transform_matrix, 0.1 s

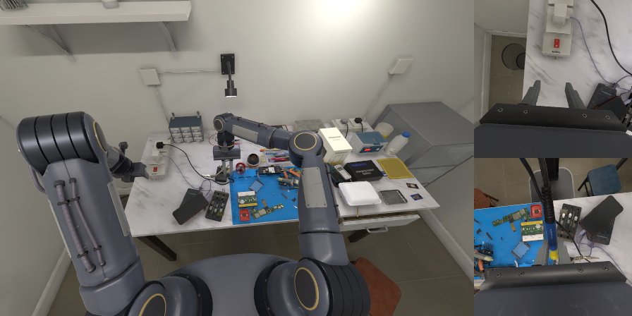R 510 -16 182, -40 1 -92, 2 100 0, 16. L 537 374 168, 34 4 -94, 0 -100 -4, 50. Base. Head -6 50. Camera 51 -7 827, 64 -7 -77, -10 -99 0
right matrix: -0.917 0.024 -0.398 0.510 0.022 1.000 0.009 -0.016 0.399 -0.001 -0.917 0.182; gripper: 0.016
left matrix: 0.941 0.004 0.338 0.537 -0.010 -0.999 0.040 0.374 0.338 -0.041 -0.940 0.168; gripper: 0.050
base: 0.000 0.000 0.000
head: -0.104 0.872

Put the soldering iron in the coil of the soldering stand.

right matrix: -0.917 0.025 -0.398 0.510 0.023 1.000 0.009 -0.016 0.398 -0.001 -0.917 0.182; gripper: 0.000
head: -0.106 0.870
